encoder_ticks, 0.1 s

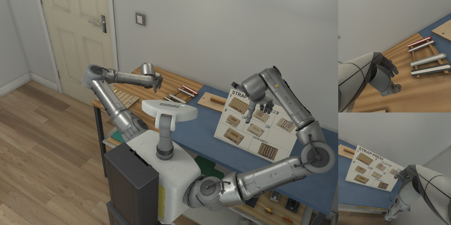R joints 116 65 -61 105 -85 102 -110, 482 -120 404, -1 0 -100, 100 -5 -1, 104, tips 9 -10 133, 25 112 135, 7 113 135, -11 113 131. L joints 53 108 -70 114 62 -46 70, 556 617 101, 3 0 -100, -88 -48 -3, 30, tips 15 -28 134, 25 -74 135, 7 -74 135, -10 -44 71. Torso joints 581. Base. Camera -507 -574 1258, 54 54 -65, 73 -68 4
3368,2791,1354,3247,1077,3205,794,104,9,-10,133,25,112,135,7,113,135,-11,113,131,2652,3281,1249,3349,2748,1527,2841,30,15,-28,134,25,-74,135,7,-74,135,-10,-44,71,581,0,0,2048

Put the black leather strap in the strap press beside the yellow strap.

3368,2790,1355,3246,1077,3205,794,104,9,-10,133,25,112,135,7,113,135,-11,113,131,2661,3218,1263,3332,2774,1569,2699,30,15,-27,134,25,-73,135,7,-73,135,-10,-43,71,581,0,0,2048
